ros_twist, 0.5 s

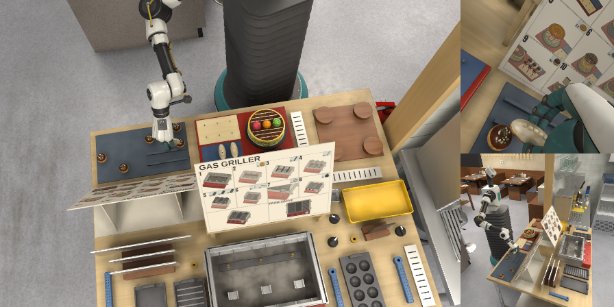R 400 -619 70, 0 0 -100, 93 -36 0, 21, tips 15 28 124, 23 64 125, 6 64 125, -10 43 56, -22 42 51. Base. Camera 1090 -641 1538, -35 13 -93, 41 91 -2

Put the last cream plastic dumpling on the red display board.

twist: {linear: {x: 0.040, y: 0.052, z: 0.007}, angular: {x: -0.01, y: 0.00, z: -0.61}}
gripper: {position: 0.007}
thumb: {thumb_x: 0.000, thumb_y: 0.000, thumb_z: 0.000}
index: {index_x: 0.000, index_y: 0.000, index_z: 0.000}
middle: {middle_x: 0.000, middle_y: 0.000, middle_z: 0.000}
ring: {ring_x: 0.000, ring_y: 0.000, ring_z: 0.000}
little: {little_x: 0.000, little_y: 0.000, little_z: 0.000}
cmd_vel: {linear: {x: 0.000, y: 0.000}, angular: {z: 0.000}}
